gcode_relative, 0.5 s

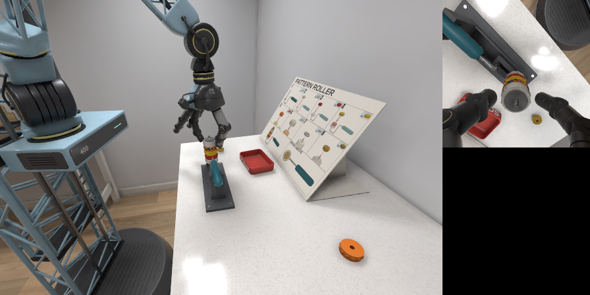R 567 -1 132, 0 0 -100, -81 58 0, 55, tips 0 -40 176, 30 125 157, 0 38 179, -30 122 159. Base. Camera 649 -580 404, -7 88 -47, 100 5 -6

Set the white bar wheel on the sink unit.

G91 G1 X-0.2 Y-0.3 Z0.3 A0.1 B0.1 C-0.5 S46.2
M100 (thumb) 0.0 5.0 0.0
M100 (middle) 0.0 -5.7 0.1
M100 (ring) 0.0 -1.2 1.1
